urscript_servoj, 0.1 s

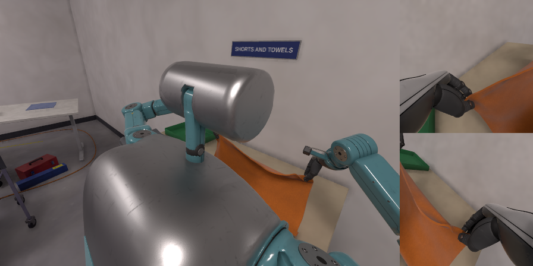R joints 78 38 -49 115 64 -88 47, 515 -108 1032, -7 20 -98, 94 35 1, 0, tips 18 42 122, 19 59 125, 3 56 124. L joints 101 77 -75 120 80 -70 48, 493 308 1042, -1 -21 -98, -100 0 1, 0, tips 16 -42 123, 25 -54 125, 5 -51 124. Torso joints 254. Base. Camera -110 -242 1438, 60 68 -42, 76 -65 2
servoj([1.3608, 0.6624, -0.8467, 2.0008, 1.1234, -1.5288, 0.8233]) # right
rq_move(255) # right
set_thumb([0.018, 0.042, 0.122]) # right
set_index([0.019, 0.059, 0.125]) # right
set_middle([0.003, 0.056, 0.124]) # right
servoj([1.7621, 1.3508, -1.3091, 2.0939, 1.4017, -1.2176, 0.8456]) # left
rq_move(255) # left
set_thumb([0.016, -0.042, 0.123]) # left
set_index([0.025, -0.054, 0.125]) # left
set_middle([0.005, -0.051, 0.124]) # left
set_torso([0.254])
set_base([0.000, 0.000, 0.0000])

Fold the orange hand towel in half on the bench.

servoj([1.3449, 0.6435, -0.8628, 1.9376, 1.0929, -1.4877, 0.7784]) # right
set_thumb([0.018, 0.063, 0.112]) # right
set_index([0.020, 0.040, 0.117]) # right
set_middle([0.004, 0.049, 0.120]) # right
servoj([1.7293, 1.3152, -1.3232, 2.0392, 1.3680, -1.1791, 0.8299]) # left
set_thumb([0.018, -0.067, 0.111]) # left
set_index([0.019, -0.036, 0.116]) # left
set_middle([0.005, -0.044, 0.120]) # left
